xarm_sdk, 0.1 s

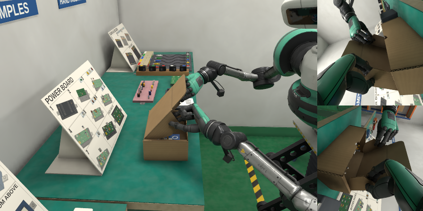R 533 -142 140, 88 4 -46, 2 99 12, 0, tips 14 41 123, 23 54 124, 6 54 124, -10 43 56, -22 42 51. L 527 54 140, 97 -16 -19, 10 95 -31, 0, tips 14 -41 122, 24 -54 124, 6 -55 124, -10 -43 56, -22 -41 51. Base. Camera 487 858 571, 10 -90 -42, -100 -9 -3
right.set_servo_cartesian([532.5, -142.3, 140.2, 165.1, 61.3, 165.6])
right.set_gripper_position(0)
right.move_thumb(14.3, 41.1, 122.7)
right.move_index(23.0, 54.2, 124.2)
right.move_middle(6.1, 54.5, 123.6)
right.move_ring(-10.2, 42.9, 56.1)
right.move_little(-21.9, 41.9, 50.7)
left.set_servo_cartesian([527.2, 54.1, 140.2, -121.0, 68.7, -128.6])
left.set_gripper_position(0)
left.move_thumb(14.3, -40.9, 122.2)
left.move_index(23.6, -54.0, 124.2)
left.move_middle(6.3, -55.1, 123.7)
left.move_ring(-9.9, -42.7, 55.6)
left.move_little(-21.7, -41.4, 50.8)
base.move(0.0, 0.0, 0.0)

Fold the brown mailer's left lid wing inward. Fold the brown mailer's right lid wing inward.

right.set_servo_cartesian([529.6, -143.1, 133.0, 164.0, 64.7, 164.9])
right.move_thumb(17.4, 55.1, 117.4)
right.move_index(21.7, 48.1, 121.4)
right.move_middle(5.7, 50.3, 121.0)
right.move_ring(-10.4, 43.2, 55.9)
right.move_little(-21.2, 41.1, 51.5)
left.set_servo_cartesian([523.3, 54.0, 132.8, -108.9, 70.7, -118.2])
left.move_thumb(18.4, -55.1, 116.6)
left.move_index(22.2, -48.0, 121.9)
left.move_middle(5.7, -50.9, 121.0)
left.move_ring(-10.1, -42.2, 55.7)
left.move_little(-21.4, -41.4, 51.0)
